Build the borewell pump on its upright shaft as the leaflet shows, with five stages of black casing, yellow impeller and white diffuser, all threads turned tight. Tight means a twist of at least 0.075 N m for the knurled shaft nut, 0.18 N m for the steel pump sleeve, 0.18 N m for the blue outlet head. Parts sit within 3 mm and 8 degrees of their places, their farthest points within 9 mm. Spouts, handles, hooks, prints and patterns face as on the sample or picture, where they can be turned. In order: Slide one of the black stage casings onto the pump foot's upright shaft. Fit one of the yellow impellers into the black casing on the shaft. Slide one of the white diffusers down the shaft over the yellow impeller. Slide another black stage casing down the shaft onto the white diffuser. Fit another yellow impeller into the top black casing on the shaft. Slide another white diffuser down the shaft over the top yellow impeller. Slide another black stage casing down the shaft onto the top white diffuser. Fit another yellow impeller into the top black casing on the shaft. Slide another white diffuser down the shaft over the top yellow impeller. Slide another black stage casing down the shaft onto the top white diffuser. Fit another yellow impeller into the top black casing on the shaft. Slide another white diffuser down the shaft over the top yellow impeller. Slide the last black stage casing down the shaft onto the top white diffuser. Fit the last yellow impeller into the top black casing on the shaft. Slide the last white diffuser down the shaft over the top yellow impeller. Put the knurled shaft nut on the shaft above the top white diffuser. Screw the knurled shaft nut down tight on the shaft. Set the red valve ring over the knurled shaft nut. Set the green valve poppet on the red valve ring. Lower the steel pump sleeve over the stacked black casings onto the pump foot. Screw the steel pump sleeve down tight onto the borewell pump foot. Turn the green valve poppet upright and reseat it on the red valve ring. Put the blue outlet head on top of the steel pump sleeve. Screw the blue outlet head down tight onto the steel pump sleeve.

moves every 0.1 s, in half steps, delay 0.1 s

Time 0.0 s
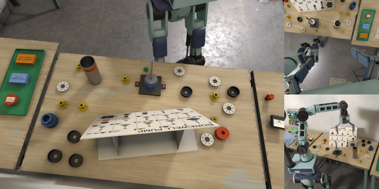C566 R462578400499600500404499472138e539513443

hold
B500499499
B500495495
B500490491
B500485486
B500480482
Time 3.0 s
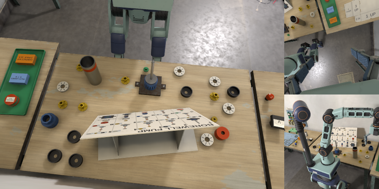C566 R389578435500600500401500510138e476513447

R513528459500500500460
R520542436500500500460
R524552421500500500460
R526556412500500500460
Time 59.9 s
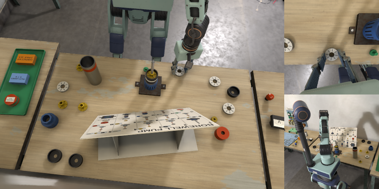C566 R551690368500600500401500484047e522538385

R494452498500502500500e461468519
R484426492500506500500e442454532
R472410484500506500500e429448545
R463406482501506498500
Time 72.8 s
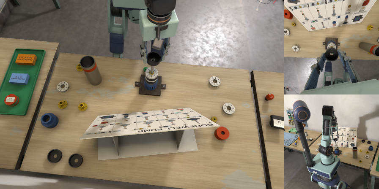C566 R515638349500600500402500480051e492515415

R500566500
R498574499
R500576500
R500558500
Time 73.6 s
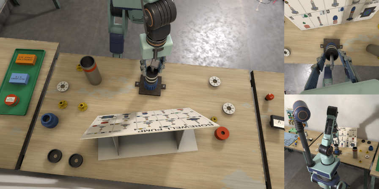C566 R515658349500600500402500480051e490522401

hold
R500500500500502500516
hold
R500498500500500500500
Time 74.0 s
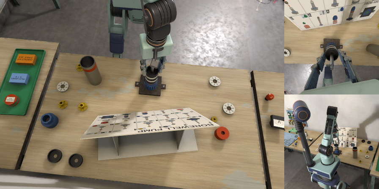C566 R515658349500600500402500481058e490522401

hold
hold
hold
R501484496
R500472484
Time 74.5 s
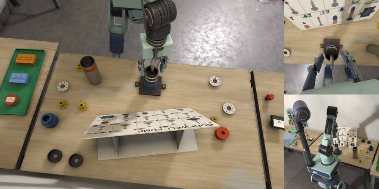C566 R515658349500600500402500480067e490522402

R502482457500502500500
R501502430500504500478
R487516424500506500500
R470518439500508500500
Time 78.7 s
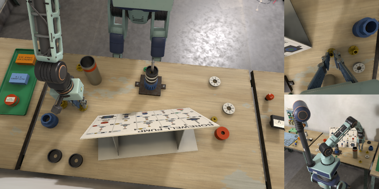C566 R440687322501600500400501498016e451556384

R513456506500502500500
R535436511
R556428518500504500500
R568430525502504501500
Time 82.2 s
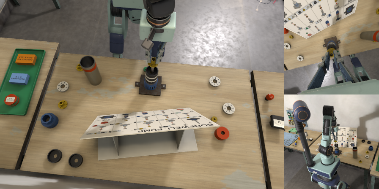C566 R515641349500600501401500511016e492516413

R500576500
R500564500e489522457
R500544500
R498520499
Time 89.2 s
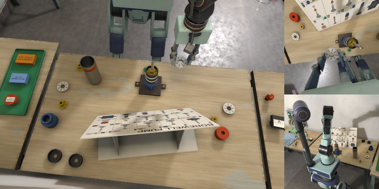C566 R537641351500600499400500498047e497518409

R414440494502502501500
R419454495502502501500
R424472494500502500500
R446504497500502500500
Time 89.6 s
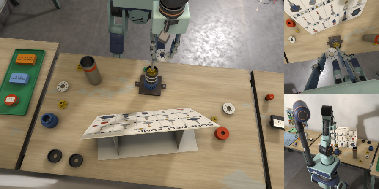C566 R519631350501600500400501500047e494514420

R470528496
R491524498
hold
R500500500
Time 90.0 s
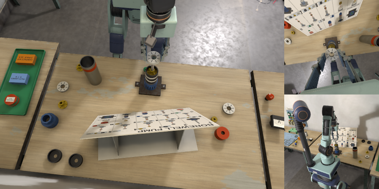C566 R515634349500600500400500500047e492515418

hold
hold
hold
hold
hold
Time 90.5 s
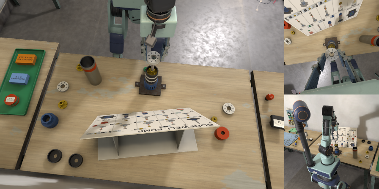C566 R515634349500600500400500500047e492515418

hold
R502516501
R502536501e486510476
R500558500
R498570499
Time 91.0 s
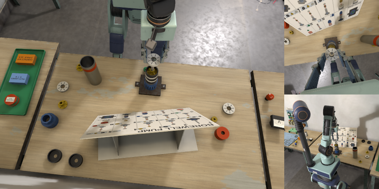C566 R515642349500600500400500500047e490517413

R500564500
R500546500499498502500
R499530502499484502500
R500520500500470500500
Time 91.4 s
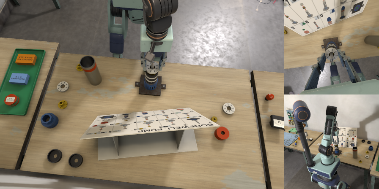C566 R515653349500600500400500495047e489520405

R500514500500464500500
R500518500500464500500
R502518501503478500500
hold
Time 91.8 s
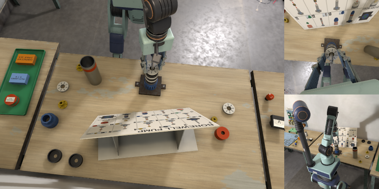C566 R515653349501600499404500473047e487521404

R500518503502498501500
hold
R500516503
R500508503
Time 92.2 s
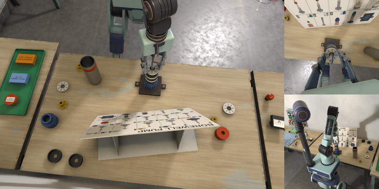C566 R515653349501600500404500472047e487521404

R500500503
R500502503
R499508502
R500510500
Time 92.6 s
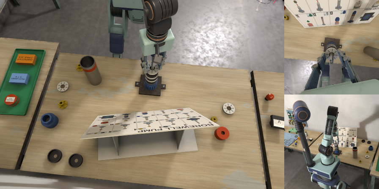C566 R515654349500600500404500472047e487521404

R500510500
R500506500
hold
hold
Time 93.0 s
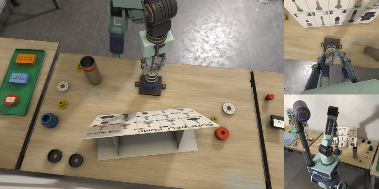C566 R515655349500600500404500472047e487522403

R500500500500500500516
hold
hold
hold
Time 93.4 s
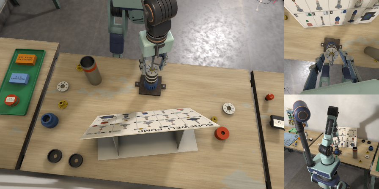C566 R515655349500600500404500472063e487522403

hold
hold
R500474500498502499500
R500446500498504499511
R500420500496504499500
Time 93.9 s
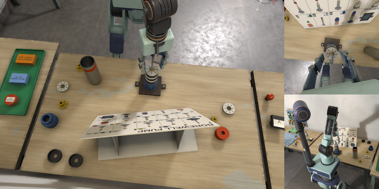C566 R515649349500600499404500473064e488519408

R495404496496506499500
R476402488496506499500
R452414473496506499500
R429440460497506497500
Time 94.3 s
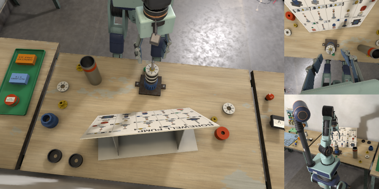C566 R510629346501600495403500478074e491513423

R413462451497506497500
R406476448496506499500e463508485
R403480445494508501500
R403484445494508501500
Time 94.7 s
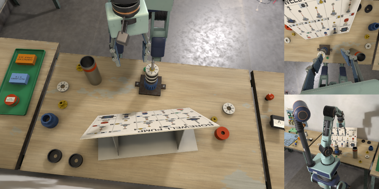C566 R490622335502600492402501483074e484515420

R405488445494506501500
R404496444494506501500
R406506441494506501500
R410516439494506501500
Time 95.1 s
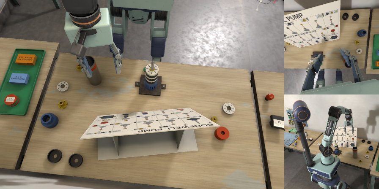C566 R470621323502599488401501487074e474520413

R413524439494508501500
R415534437492508501500
R423544436492506501500
R426552436493506502500
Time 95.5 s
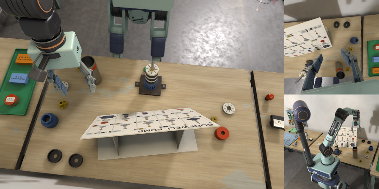C566 R452628309502599484400501492074e464530402

R433558434493506502500
R444564433493506502500
R452568432493508502500e467572446
R463576428493508499500e472578446
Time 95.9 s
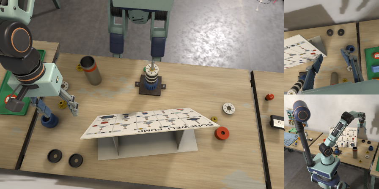C566 R438642295501598481400500497074e456544390

R476582428492506501500e485580443
R492586428493506502500
R505584429493506502500
R513586431492506501500
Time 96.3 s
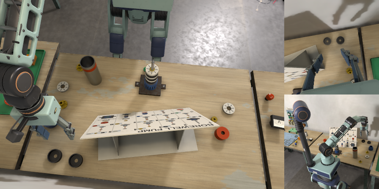C566 R435660280500597477400500502074e454563377

R520584436492506501500
R521568447493506502500
R518550460494504501500
R512526476
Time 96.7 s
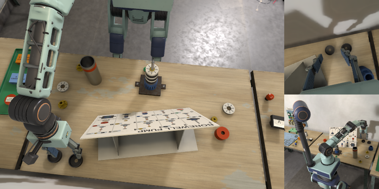C566 R439675269499596473400500506074e458579368

R504508493497502500500
hold
hold
hold
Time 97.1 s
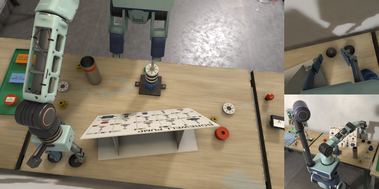C566 R439676268499596472400500507074e459580368

hold
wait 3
R503514497500500500491
R505530497
R507538495
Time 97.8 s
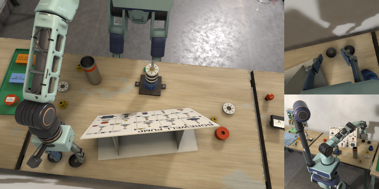C566 R439678267499596472400500507069e459582367

R504536495
R503530497
R500526500
R500522500
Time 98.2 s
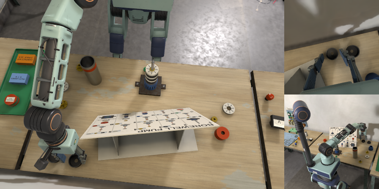C566 R440685267499596472400501507065e460587366

R500520500
R500512500
hold
R500500500
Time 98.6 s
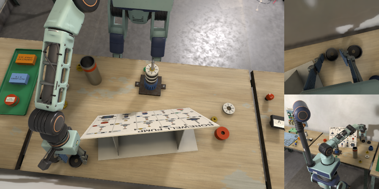C566 R440689267499596472400500507065e460589366

R500500500500500500482
hold
hold
hold
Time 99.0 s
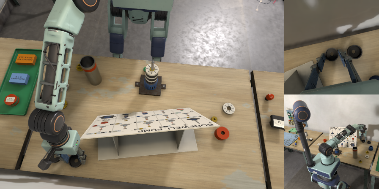C566 R440689267499596472400500507051e460589366

hold
hold
R500500500500500500496
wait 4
R499476502
R495448509
R488418524
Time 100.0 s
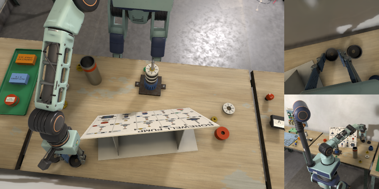C566 R440685267498596472400500507051e459584367

R481406539
R477402546
R475402552
R477406553e482420553
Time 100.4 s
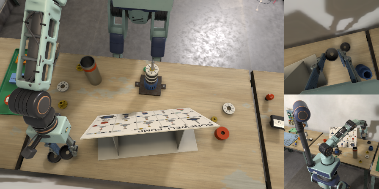C566 R436665275498596472400500507051e455563376

R482404556e487422557
R504412561e501420558
R527420564e516416562
R557440563e529420555
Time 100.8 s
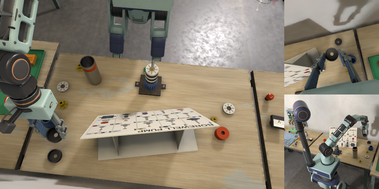C566 R434645288498596472400500506051e455545390

R582464558
R597488549
R604502544
R606508541
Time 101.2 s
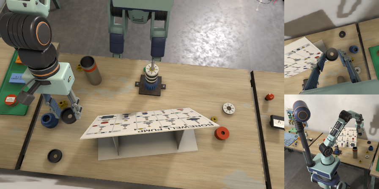C566 R452639300498596472400500506051e465531398

R606508541
R604502544
R601498547
R599492553
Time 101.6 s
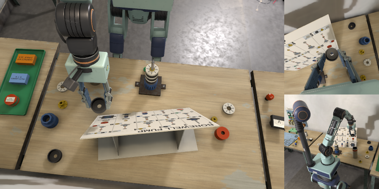C566 R475640309498596472400500506051e477524404

R595488558
R591482562
R589478566
R583474569
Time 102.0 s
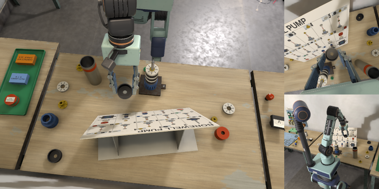C566 R495637323498596472400500506051e488516414

R579474574
R569482583
R559492588
R537504577
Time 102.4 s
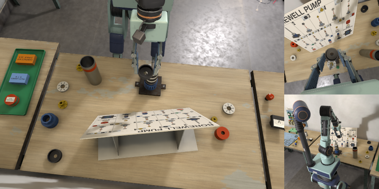C566 R511632340498596472400500506051e498511430

R520510561
R507508532
hold
hold
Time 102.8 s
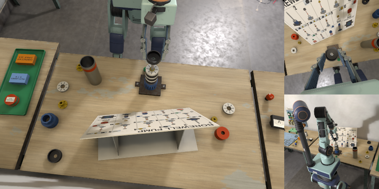C566 R515633351499596472400500506051e500510436

hold
hold
hold
hold
R499514502
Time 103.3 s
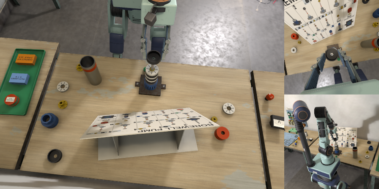C566 R515634350499596473400500506051e500511436

R499530502
R500540500
R500546500499502502500
R500554500
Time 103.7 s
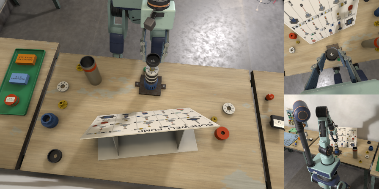C566 R515640350499596473400500506051e498512429

R500556500
R500544500
R500528500
R500512500
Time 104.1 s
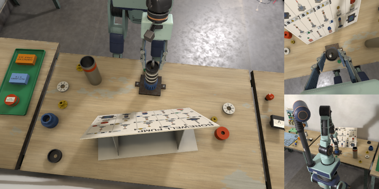C566 R515651351498596472400500507051e497514420

hold
hold
R500500500500500500516
hold
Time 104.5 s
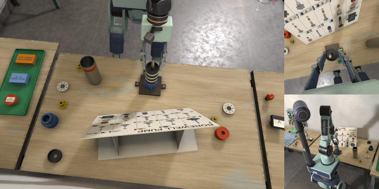C566 R515652351498596472400500507051e497514419

hold
hold
hold
hold
R499476504
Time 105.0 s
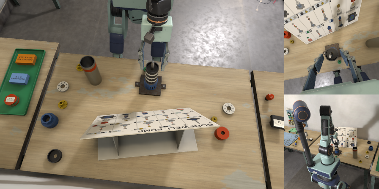C566 R515652351498596472400500507067e497514419

R498452512
R498434534503500500500
R497430547
R501452537503500500500
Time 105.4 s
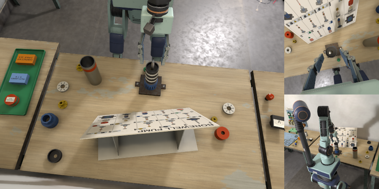C566 R514641355498596473400500507067e501510437

hold
hold
R498500499
hold
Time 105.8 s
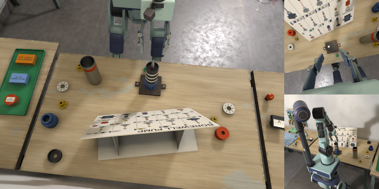C566 R514637358498596474400500507067e502510440

R492492509501502498478
R477480525504502498500e501498540
R455480533506504499500
R437498526506504499500
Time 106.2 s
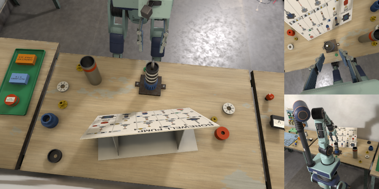C566 R511634362498597475400500508048e502510447

R430512515506504499500
R444516508507504501500
R445516509507504501500
R429518517507504501500
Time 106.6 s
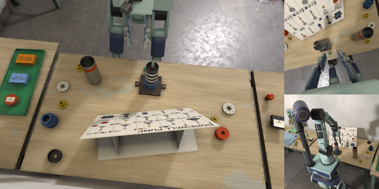C566 R498636365498598480401500511045e500510445

R418514530506504499500
R419506545506504499500
R433498546506504499500
R457496540507504501500
